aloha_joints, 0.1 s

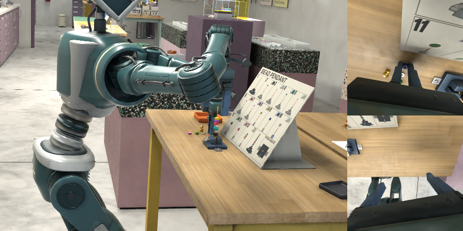R joints 116 78 -89 132 -68 106 -123, 297 -301 1054, 0 -1 -100, 0 -100 1, 110. L joints 84 24 -92 83 -95 85 -133, 507 91 864, 0 0 -100, -22 -98 0, 16. Torso joints 362. Base. Camera -439 -1637 1383, 40 89 -23, 92 -40 6
[1.458, 0.422, -1.610, 1.452, -1.660, 1.476, -2.324, 0.14, 2.022, 1.364, -1.552, 2.297, -1.185, 1.855, -2.154, 1.00, 0.362, 0.000, 0.000, 0.000]

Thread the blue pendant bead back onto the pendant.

[1.483, 0.425, -1.596, 1.464, -1.640, 1.503, -2.318, 0.10, 2.023, 1.364, -1.552, 2.297, -1.185, 1.855, -2.153, 1.00, 0.362, 0.000, 0.000, 0.000]
